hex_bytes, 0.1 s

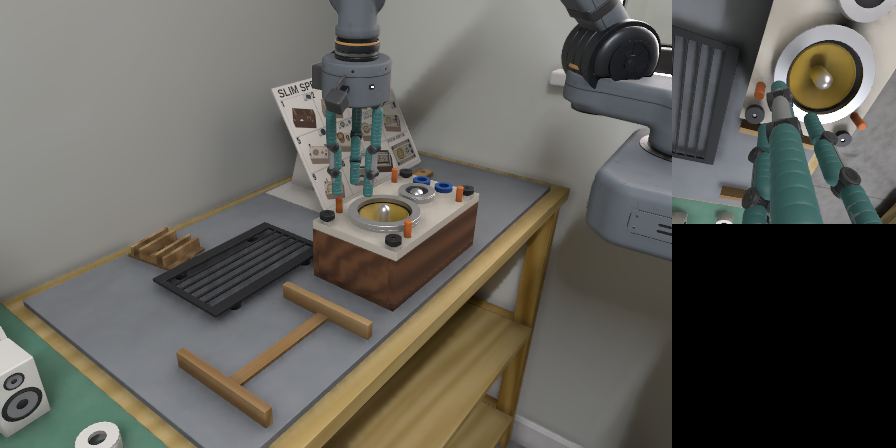R 28 344 797, -1 100 3, 92 0 40, 41. Base. Camera 524, 0 47 89, 100 0 0

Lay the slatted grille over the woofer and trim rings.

84F6FB81380B80A603AE1800800800
